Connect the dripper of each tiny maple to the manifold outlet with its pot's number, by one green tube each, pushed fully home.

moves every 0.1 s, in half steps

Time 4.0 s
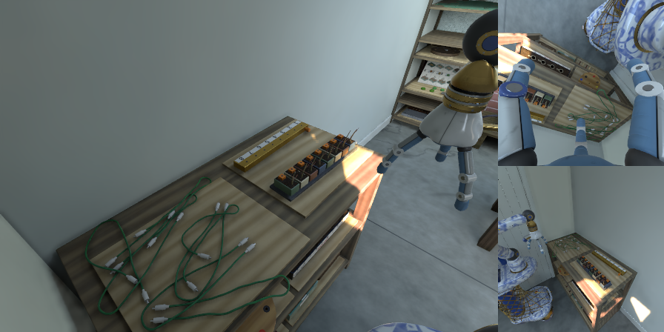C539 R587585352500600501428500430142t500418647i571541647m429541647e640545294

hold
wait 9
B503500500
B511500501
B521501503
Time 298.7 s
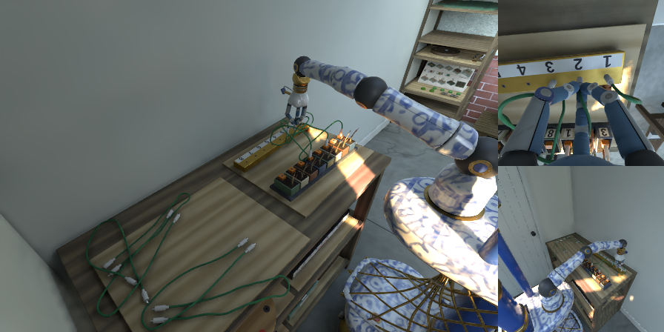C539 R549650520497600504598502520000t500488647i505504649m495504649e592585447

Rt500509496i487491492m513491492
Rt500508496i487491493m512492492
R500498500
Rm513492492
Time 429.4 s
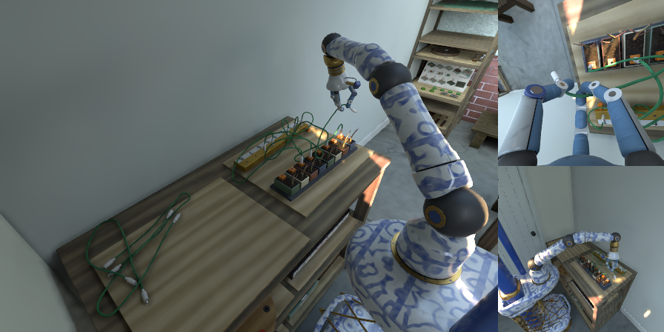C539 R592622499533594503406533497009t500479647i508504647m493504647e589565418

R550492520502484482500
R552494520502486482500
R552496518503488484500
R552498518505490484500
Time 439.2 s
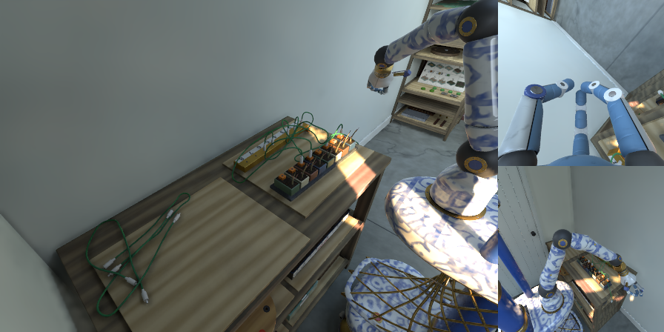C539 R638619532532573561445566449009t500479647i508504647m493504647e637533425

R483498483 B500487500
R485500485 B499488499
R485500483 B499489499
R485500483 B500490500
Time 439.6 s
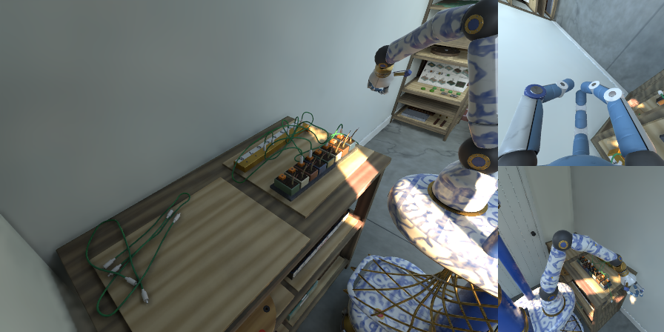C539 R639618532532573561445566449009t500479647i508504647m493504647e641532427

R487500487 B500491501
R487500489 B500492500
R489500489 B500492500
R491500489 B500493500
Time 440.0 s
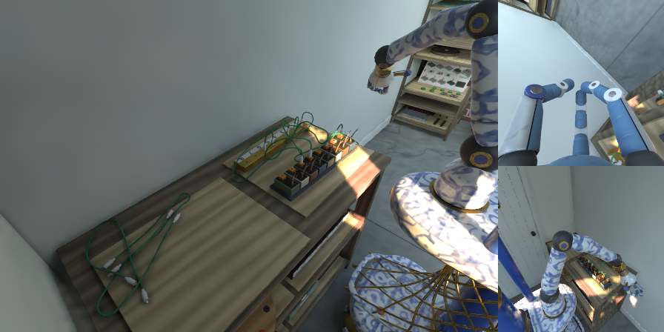C539 R639618532532573561445566449009t500479647i508504647m493504647e643532428

R491500491 B500493500
R491498491 B500494500
R494500495 B500495500
R496500496 B500497500
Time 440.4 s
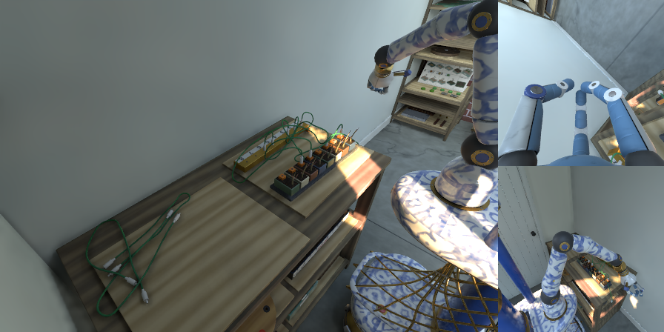C539 R639618532532573560445566449009t500479647i508504647m493504647e645531429

R496500496 B500497500
R498500496
R500500498 B500498500
hold
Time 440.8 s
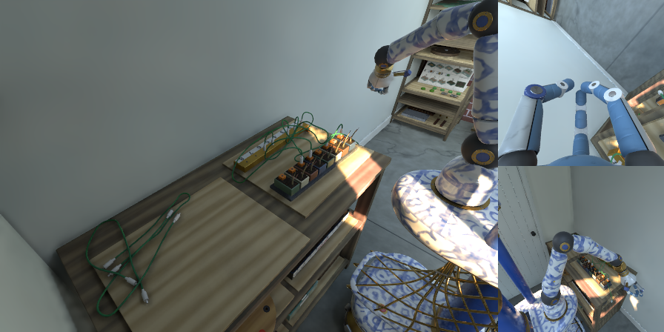C539 R639619532532573560445566449009t500479647i508504647m493504647e645531429

hold
hold
R500500500498500500500
R500508498491500507500
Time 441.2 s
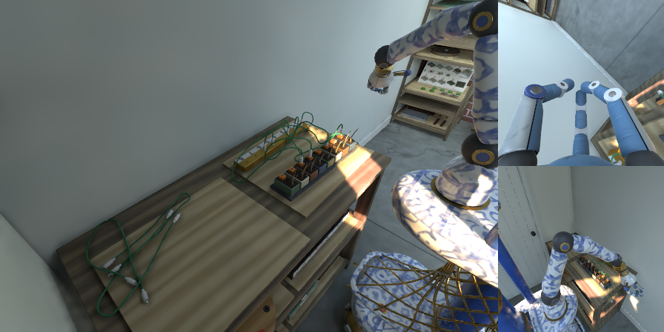C539 R639618532532573560445566449009t500479647i508504647m493504647e645531429

R500518496483500513500
R499530494472498522500
R499540492460498529500
R499546492455496534500
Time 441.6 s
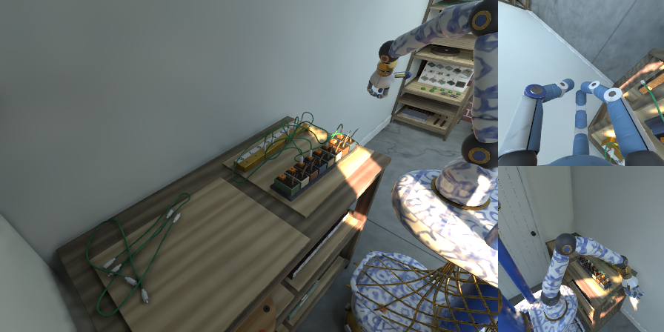C539 R638625531520587545437546438009t500479647i508504647m493504647e649532434

R499548492451496538500
R499550492451496538500
R497550492451498538500
R497552492451498540500
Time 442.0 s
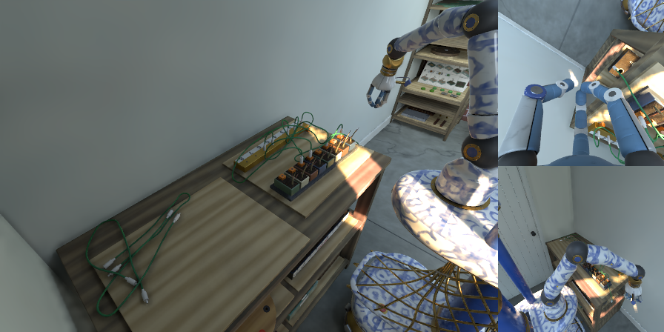C539 R637636528495599512432505427009t500479647i508504647m493504647e655538449

R499552492451496540500
R499554492451496540500
R499556490451498538500
R499556490451498538500
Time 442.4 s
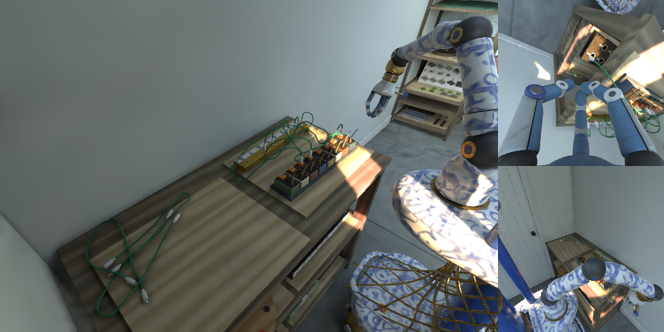C539 R636647525467592477438461432009t500479647i508504647m493504647e663552467

R499556490451498538500
R499558490451496536500
R497564488453496536500
R491576485457498534500
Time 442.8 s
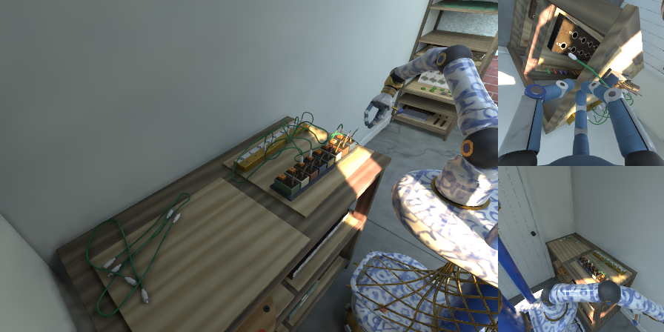C539 R635658522447566448455425451009t500479647i508504647m493504647e672577484

R486588479464500529500
R480596476477500518500
R478594476489500509500
R482570481
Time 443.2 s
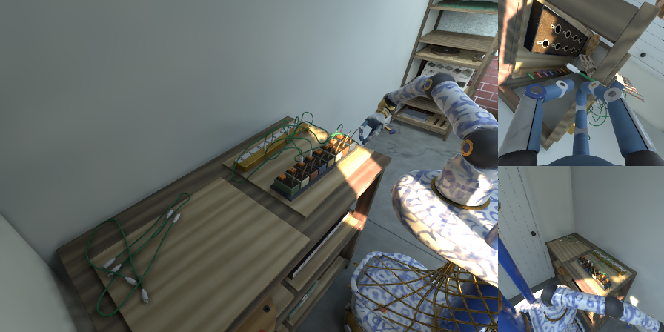C539 R631677517438547437468412466009t500479647i508504647m493504647e674601490

R489544489
R493520493
R496510496
hold
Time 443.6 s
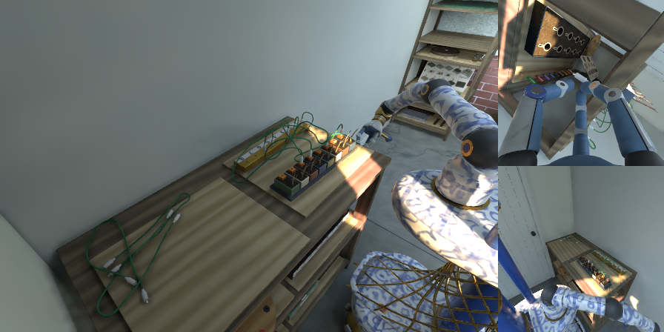C539 R629683516438547437468412466009t500479647i508504647m493504647e673605490

R500502500
hold
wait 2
Rt500495500i503502500m497502500
hold
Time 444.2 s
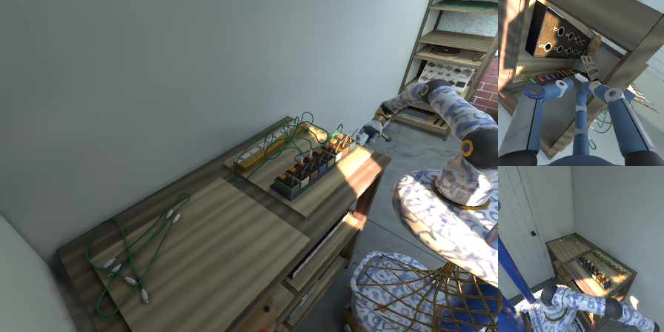C539 R629684516438547437467412466012t500477647i509504647m492505647e673605490

Rt500494500i503502500m497502500
Rt500493500i503502500m497502500
Rt500493500i503502500m497502500
Rt500493501i503502500m497502500
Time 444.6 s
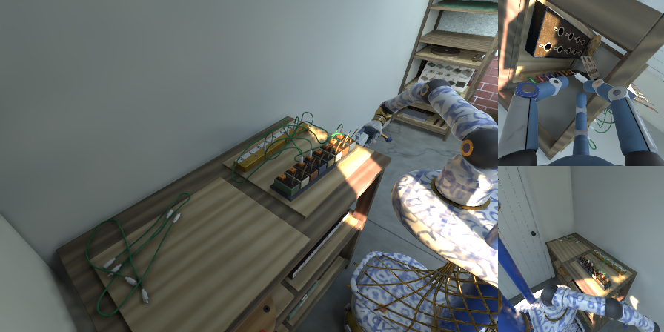C539 R629684516438547437467412466023t500468647i512507647m488507647e673605490

Rt500492501i503502500m497502500
Rt500492500i503502500m497502500
Rt500493500i503502500m497502500
Rt500493499
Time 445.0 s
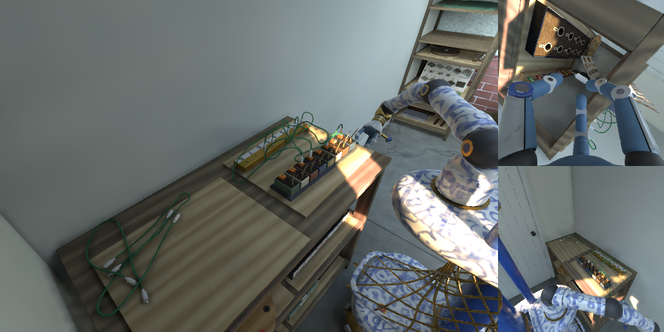C539 R629684516438547437467412466035t500459647i516509647m485509647e673605490

Rt500493500
Rm499500500
R498500498t500497500
R489500487
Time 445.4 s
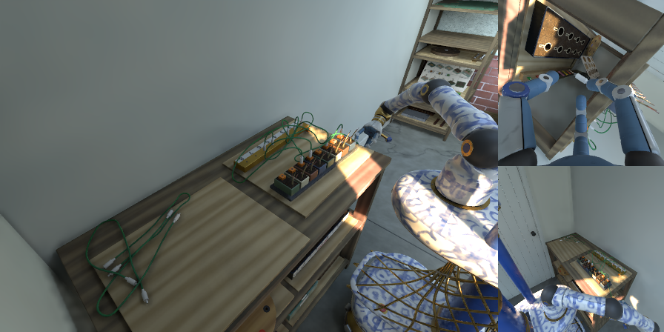C539 R629684515438547437467412466040t500453647i516509647m484510647e673605490

R478502476498500500500
R469504468496500502500
R469504466
R476504472498500502500e488484499
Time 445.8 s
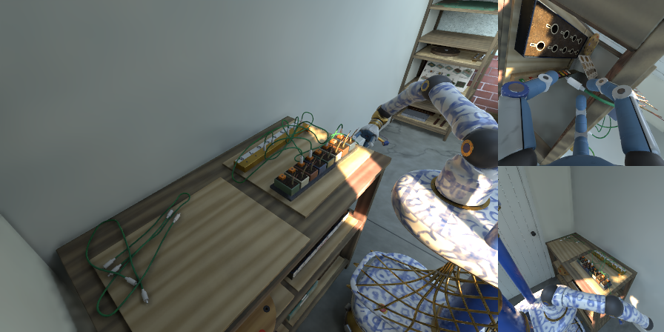C539 R623684509438545436469411468040t500453647i516509647m484509647e672601490

R482502481
R489500491
R496500494
hold
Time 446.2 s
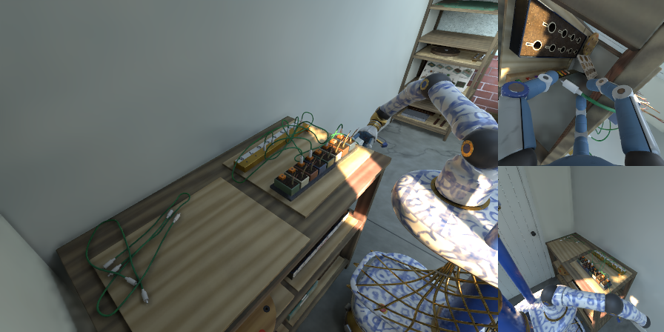C539 R621685507437544436469410468040t500453647i516509647m484509647e670599490

hold
R500500500
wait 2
Ri497498501m503498501
hold
Ri497498500
Ri497498500m503498500
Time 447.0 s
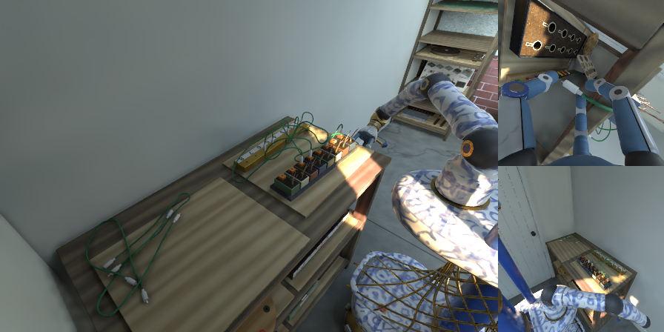C539 R621685507437544436469410468036t500453647i514508648m486508648e670599490

Ri497498500m503498500
Ri496498500m503498500
Ri496498499m504498500
Ri496498499m504498499
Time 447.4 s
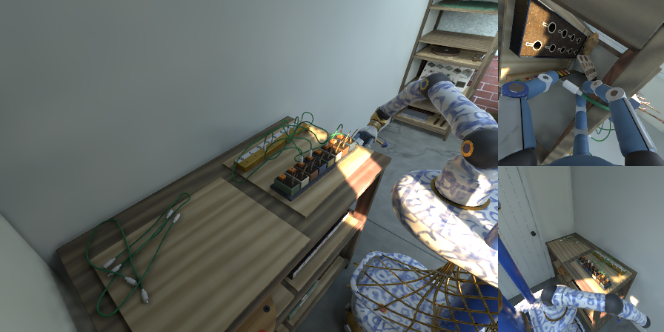C539 R621685507437544436469410468030t500453647i510505647m490506648e670599490

Rm504498499
hold
hold
R504496504511500493500
R509492507525500484500
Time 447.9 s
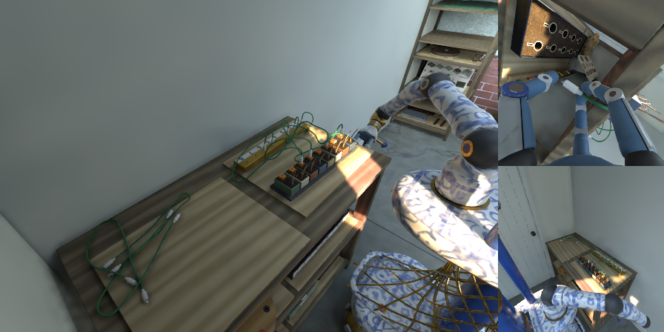C539 R621685507438547437467412466027t500453647i508504647m493504647e670597490

R511486509538502475500
R511484509546502470500
R511484507547502468500
R506484505546504470500
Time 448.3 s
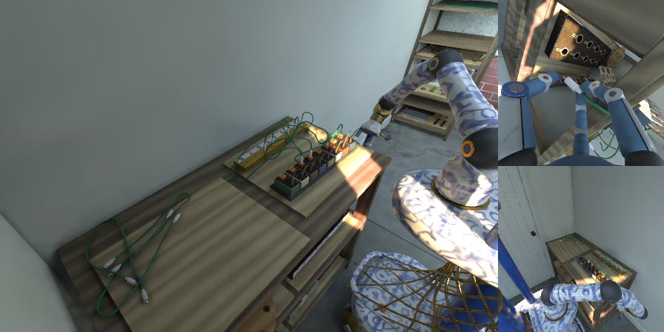C539 R624683509450575457451434443026t500453647i508504647m493504647e666575483

R504488504534504477500
R504492502523502486500
R502496502511500491500
R500498500506500496500
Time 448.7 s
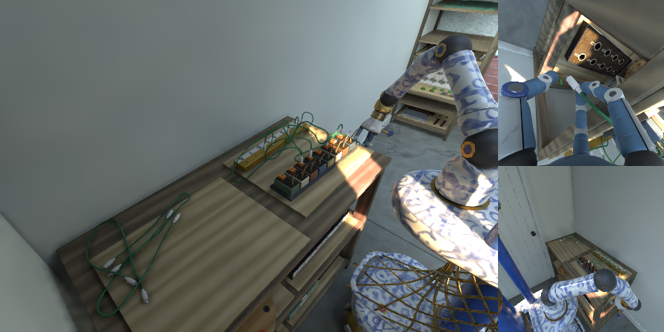C539 R625681510459587473443452433026t500453647i508504647m493504647e663564477

hold
R500498500
hold
hold
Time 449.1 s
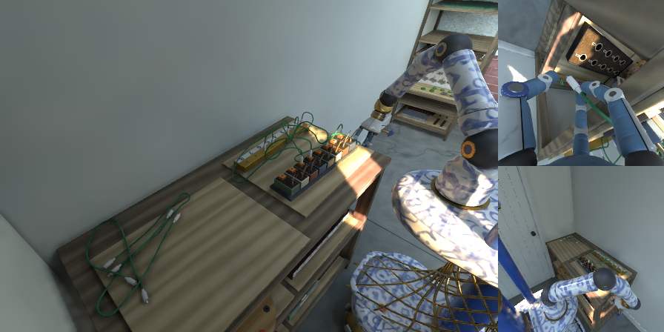C539 R625681510460588474443453433026t500453647i508504647m493504647e662563476

hold
R498496498505500494500
R498492496511502489500
R498492496
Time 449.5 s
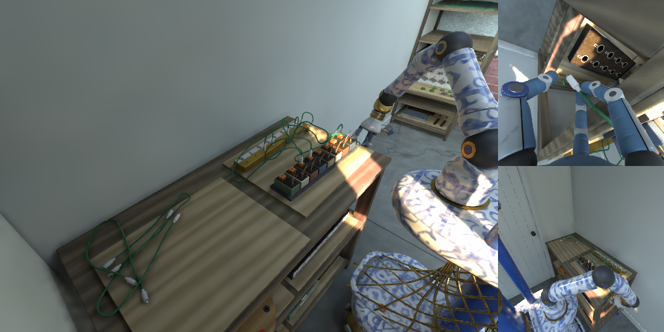C539 R624681510462589476441457432026t500453647i508504647m493504647e661561474

hold
hold
hold
hold
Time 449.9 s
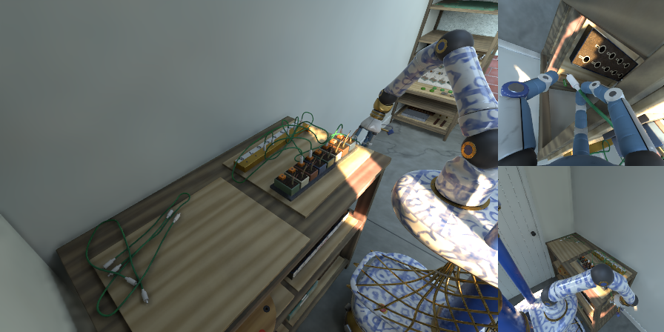C539 R624680510464591478440460431026t500453647i508504647m493504647e660560474

hold
Rt500509500
Rt500504502
Rt500504502
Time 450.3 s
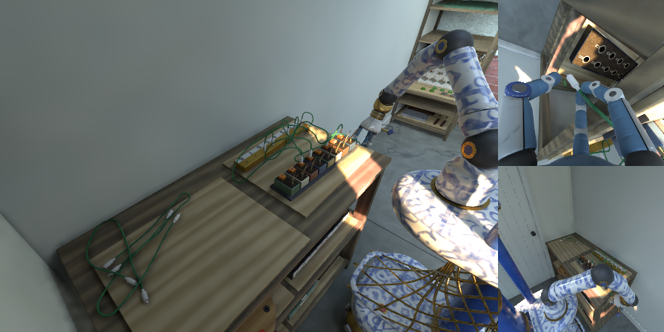C539 R624680510464591478440459431023t500458647i508504647m493504647e660560474

Rt500504502
Rt500507501
Rt500508500
Rt500509499
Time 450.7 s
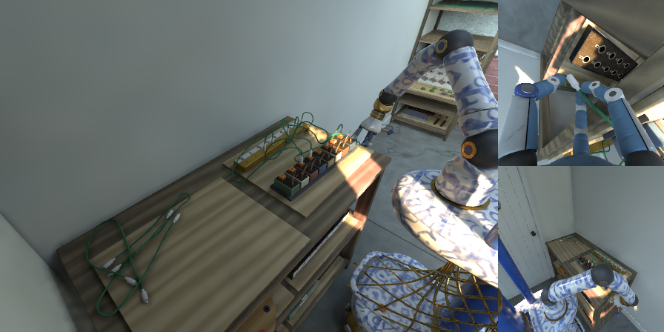C539 R624680510464591478440459431019t500464649i508504647m493504647e660560474

Rt500509499
Rt500508499
Rt500508499
Rt500508499
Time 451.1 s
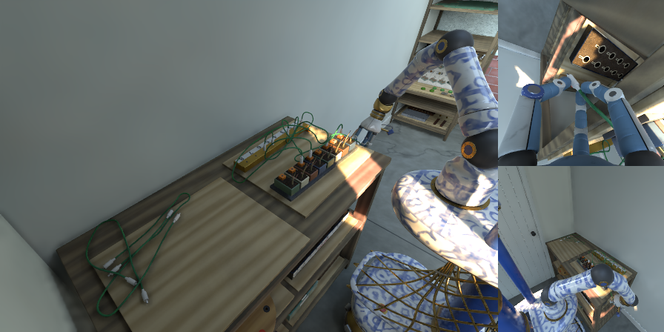C539 R624680510464591478440459431013t500474648i508504647m493504647e660560474

Rt500508499
Rt500505499
Rt500504499
Rt500502499i497498499m503498499
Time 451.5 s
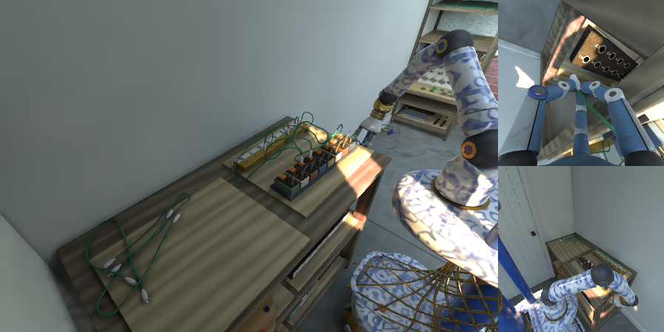C539 R624680510464591478440459431008t500481647i508505647m493504647e660560474

Ri495497500m505497500
Ri499499500
Rt500505498i494497496m506497496
Rt500510497i487494492m511494492
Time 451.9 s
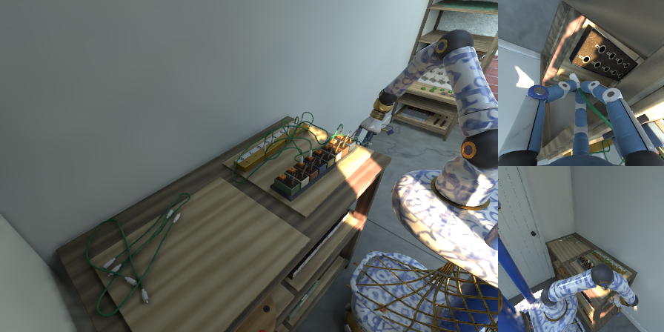C539 R624680510464591478440459431005t500483646i508503648m494503648e660560474

R500498500t500512495i483492489m515492489
hold
R500496500
R500496500
